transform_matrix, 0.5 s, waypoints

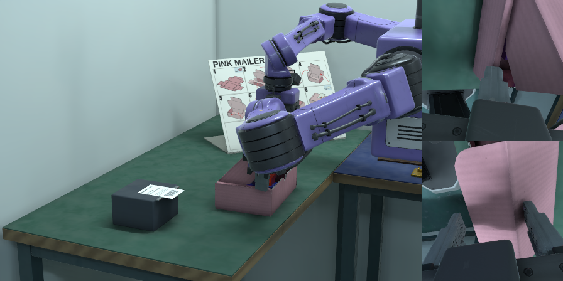R 388 -24 164, 1 0 -100, 100 2 1, 77. L 387 79 80, 18 -42 -89, 2 -90 43, 0. Base. Camera -121 1537 632, 38 -88 -28, -92 -40 -1
right matrix: -0.016 1.000 0.015 0.388 1.000 0.016 0.002 -0.024 0.002 0.015 -1.000 0.164; gripper: 0.077
left matrix: 0.983 0.016 0.185 0.387 0.095 -0.901 -0.424 0.079 0.159 0.434 -0.887 0.080; gripper: 0.000
base: 0.000 0.000 0.000

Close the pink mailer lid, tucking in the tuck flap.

right matrix: -0.015 0.976 0.218 0.405 1.000 0.014 0.007 -0.023 0.004 0.218 -0.976 0.131; gripper: 0.060
left matrix: 0.983 0.018 0.181 0.387 0.092 -0.907 -0.411 0.079 0.156 0.421 -0.894 0.073
base: 0.000 0.000 0.001
